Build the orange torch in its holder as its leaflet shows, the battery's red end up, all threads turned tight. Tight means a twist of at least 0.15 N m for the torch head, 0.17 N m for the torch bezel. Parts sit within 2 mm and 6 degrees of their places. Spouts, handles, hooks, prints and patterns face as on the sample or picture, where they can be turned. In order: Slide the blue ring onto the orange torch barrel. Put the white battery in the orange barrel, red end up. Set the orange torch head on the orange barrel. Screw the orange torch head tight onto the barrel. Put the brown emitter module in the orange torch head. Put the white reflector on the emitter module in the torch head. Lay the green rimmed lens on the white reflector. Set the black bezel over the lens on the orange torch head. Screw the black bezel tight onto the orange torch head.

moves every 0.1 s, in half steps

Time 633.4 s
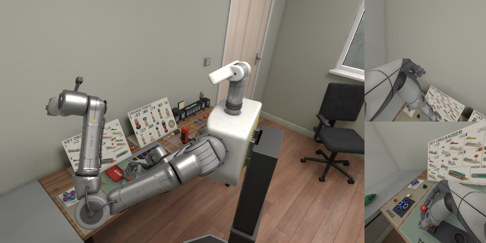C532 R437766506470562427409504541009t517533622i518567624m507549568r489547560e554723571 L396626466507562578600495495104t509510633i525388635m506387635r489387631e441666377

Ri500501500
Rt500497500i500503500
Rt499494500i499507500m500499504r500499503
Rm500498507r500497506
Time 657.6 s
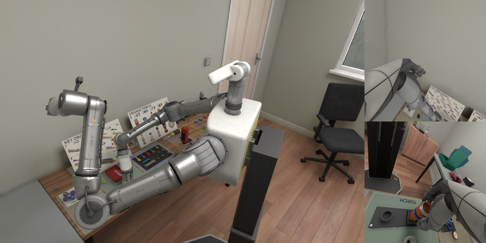C532 R437763507499600500545500411049t513518634i525584636m507584635r489543571e498681564 L396626466507562578600495495104t509510633i525388635m506387635r489387631e441665377

R503494498499400498500
R504496499502418499500t500501500i500499500
R506496501502448499500t501504500i500496500m500496500
R506496501502480499500t501505500i500494500m500495500
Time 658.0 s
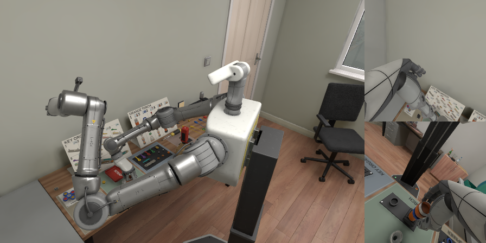C532 R437763506500600499582499443045t514520634i525581636m507581635r489543571e489679544 L396626465507562578600495495104t509510633i525388635m506387635r489387631e441665377

R507498502502514499500t501505500i500494500m500495500e498496501
R507498502503542500500t501505500i500494500m500495500
R505498503503570500500t501504500i500494500m500495500
R504498502500594500500t500499500i500499500m500495500e545514602
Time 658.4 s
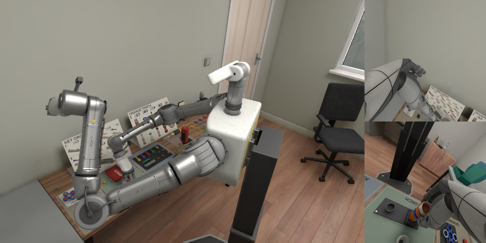C532 R437763506500600501557501418036t514523635i526576636m507576636r489543571e492679553 L396626466507562578600495495104t509510633i525388635m506387635r489387631e441665377

R504498502498608501500t500502499i500497499m500499499
R504498502498610501500t501510498i499494499m500497499r500500499
R502498503498606501500t502518496i499491498m500494498r500500497e558500587
R504498502498598501500t502521495i499489497m500491497e552504566
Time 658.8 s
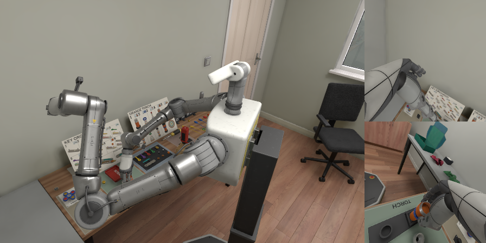C532 R437763507501600502483502402034t514525634i526576636m507576635r489543569e504680575 L396626466507562578600495495104t509510633i525388635m506387635r489387631e441666377

R504498499498594501500t501519496i499488497r500500497e564544546
R505498496498594504500t501518496r500500497
R505498496498596504500t501518496r500500497e583610493
R505498496500600503500t501519495r500500497
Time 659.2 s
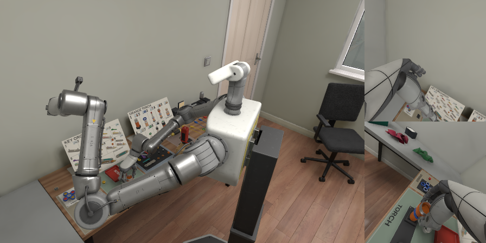C532 R437764506502600500424502435033t514525634i527575636m507575635r489543565e519694580 L396626466507562578600495495104t509510633i525388635m506387635r489387631e441666377

R503498498501608504500t502519495r500501497
R502498499501612504500t502519495r500501497
R502498499502612503500t502519496
R501498502503610500500t502519496r500501498e503560391
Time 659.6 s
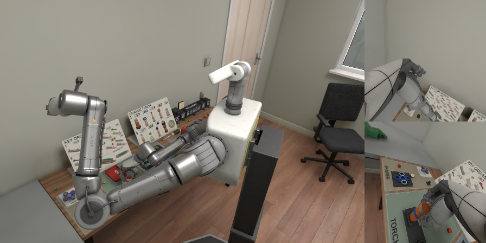C532 R437764506501600499400501509033t514525634i527575636m507575635r489544562e531718562 L396626465507562578600495495104t509510633i525388635m506387635r489387631e441666377

R501498502503608500500t502519495e485536393
R503498500502594503500t502519495r500502499
R503496498504574502500t501515497i498491498m500494498
R503496500503546500500t500506499i499497499m500498499r500499500
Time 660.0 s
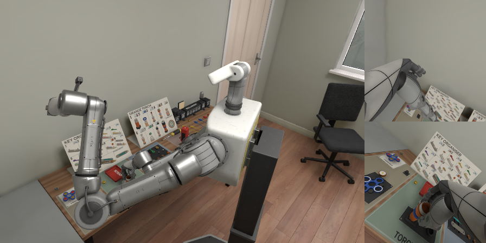C532 R437763506501600500424501564034t514525634i526575636m507575635r489546561e529724542 L396626466507562578600495495104t509510633i525388635m506387635r489387631e441665377

R503496500503522500500t500499500i501500500m500501500
Ri500501500
R503498500500502500500t500499500
Ri500501500m500501500
